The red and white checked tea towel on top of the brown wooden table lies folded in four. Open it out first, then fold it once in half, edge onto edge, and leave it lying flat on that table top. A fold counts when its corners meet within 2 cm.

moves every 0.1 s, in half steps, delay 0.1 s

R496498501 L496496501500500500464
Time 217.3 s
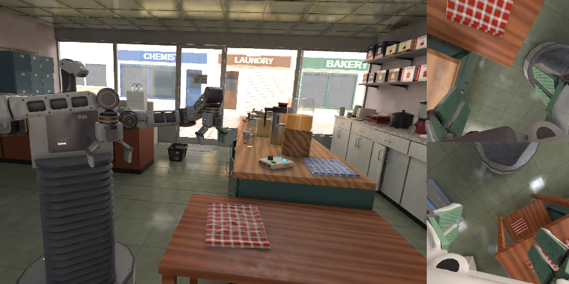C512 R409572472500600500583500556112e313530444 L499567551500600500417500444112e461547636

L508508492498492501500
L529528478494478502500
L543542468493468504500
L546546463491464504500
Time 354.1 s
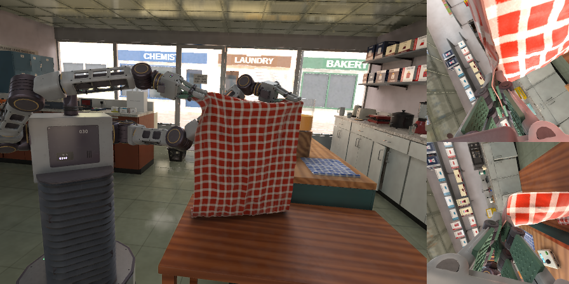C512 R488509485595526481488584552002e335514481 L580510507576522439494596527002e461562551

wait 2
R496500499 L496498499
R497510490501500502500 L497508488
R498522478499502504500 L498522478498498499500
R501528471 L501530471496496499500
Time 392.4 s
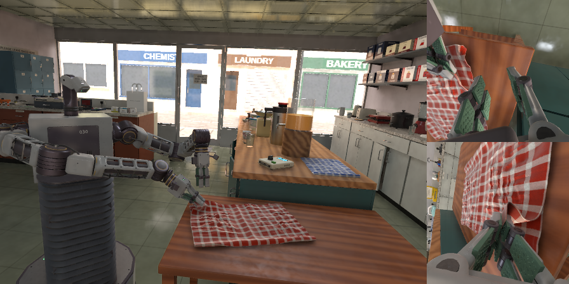C512 R490626514582555483447584512002e354574480 L491617547508597477469524592042e448604642

R494504508501506502500e506516515
R497500503e503506510
Re502508508
hold
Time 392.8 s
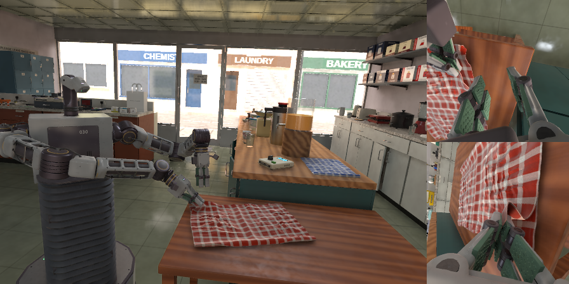C512 R490627516581556480446583514002e354578482 L491616547508597477469524592042e448603642

hold
R493494506500498500500 L504484507e506482507
R489494515 L509470512e509470512
R488492518500496500500 L509464512e508474508
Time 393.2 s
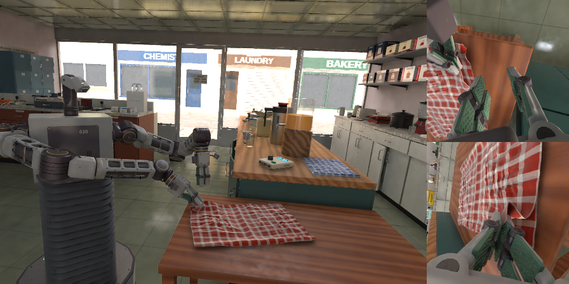C512 R489627516581556481446583513002e354579481 L492615547508597477469524592042e448602642

R488492518 L507468511e508482500
R492494508501498502500 L504478507
hold
hold
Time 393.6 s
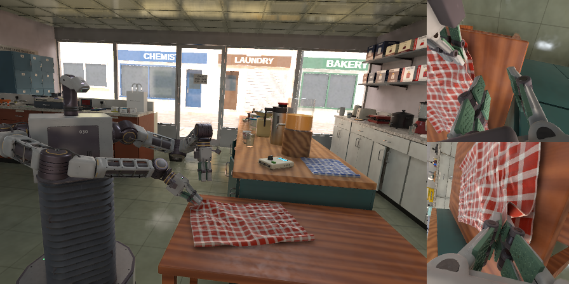C512 R488627519581556482445583512002e354578481 L494610549508597477469524592042e449598643

hold
hold
R497494503497500497516 L502484506
R497492503497500495500 L507474511498500501500
R497490503499500496500 L506478507
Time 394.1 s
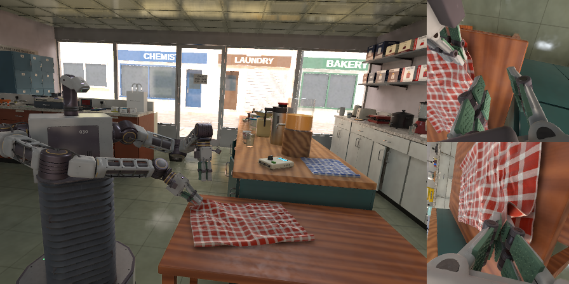C512 R488627519581556482446583512006e354578481 L494609550508597477469524592042e450598643

R494490502
R491490506500498500500
R488490511500496500500
R484494519
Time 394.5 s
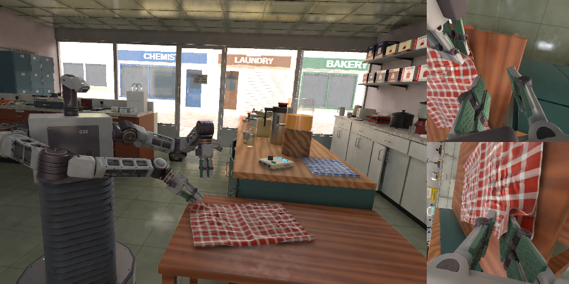C512 R487625520582554482447584511018e353578480 L495607550508597476469525592042e450598643

R480496520500498500500e495514497
R475496523e490526494
R469494523500498500500
R462492520
